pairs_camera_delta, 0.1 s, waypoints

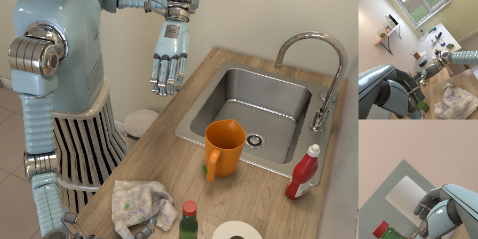R -32 268 725, 70 -47 53, 71 45 -55, 80, tips 16 40 127, 24 137 127, 7 137 127, -11 138 122, -28 141 106. L -41 -100 853, -1 72 69, 17 -68 72, 49, tips 16 -56 128, 25 -121 127, 6 -122 127, -11 -123 122, -27 -126 106. Camera 1730, 1 -73 -69

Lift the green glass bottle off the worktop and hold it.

R: position x=+8 y=+0 z=+11 rotation rx=-0.9 ry=-0.1 rz=+0.0 grip=-2 thumb thumb_x=+0 thumb_y=+0 thumb_z=+0 index index_x=+0 index_y=-1 index_z=+0 middle middle_x=-1 middle_y=+0 middle_z=+0 ring ring_x=+0 ring_y=+0 ring_z=+0 little little_x=+0 little_y=+0 little_z=-1 | L: position x=+0 y=-1 z=+0 rotation rx=+0.1 ry=-0.7 rz=-0.5 grip=-1 thumb thumb_x=+0 thumb_y=+0 thumb_z=+0 index index_x=+0 index_y=+0 index_z=+0 middle middle_x=+0 middle_y=+0 middle_z=+0 ring ring_x=+0 ring_y=+0 ring_z=+0 little little_x=+0 little_y=+1 little_z=+0
